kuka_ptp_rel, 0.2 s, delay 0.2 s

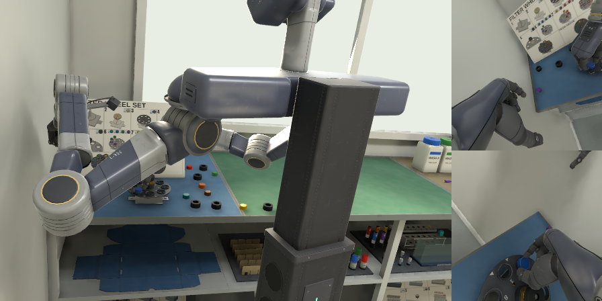R joints -17 59 -48 51 66 -70 -46, 472 205 60, 0 0 -100, -9 100 0, 11, tips 15 28 124, 15 64 125, 6 45 62, -10 43 56, -22 42 51. L joints 103 71 -65 115 77 -83 5, 372 420 217, 0 0 -100, -100 0 0, 54, tips 15 1 124, 15 -94 125, 6 -43 75, -10 -40 66, -21 -39 59. Torso joints 611. Base. Camera -666 556 613, 82 -48 -32, -47 -88 11

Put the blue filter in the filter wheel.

R: PTP_REL {A1 0.20, A2 0.02, A3 0.01, A4 0.52, A5 -0.08, A6 -0.32, A7 0.32}
R: GRIP(21.5)
R: SET_thumb({thumb_x -0.2, thumb_y -5.6, thumb_z 0.2})
R: SET_index({index_x 0.0, index_y 6.2, index_z 0.1})
R: SET_middle({middle_x 0.0, middle_y -1.0, middle_z 2.1})
R: SET_ring({ring_x -0.2, ring_y -0.5, ring_z 1.9})
R: SET_little({little_x -0.7, little_y -0.2, little_z 1.1})
L: GRIP(54.7)
